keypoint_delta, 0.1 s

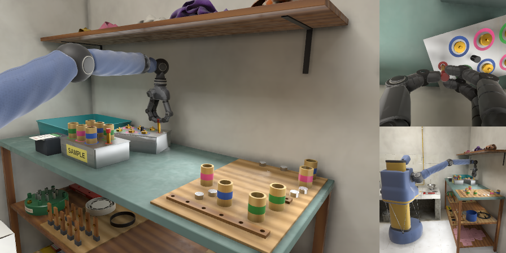R -143 235 1297, -3 100 1, -78 -3 62, 4, tips 0 -14 157, 15 13 160, -15 11 159. Base. Camera 372, 0 19 98, 100 -2 0

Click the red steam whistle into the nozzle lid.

R500509500497500503504500497t500517490i500482487m500485490 B500500500
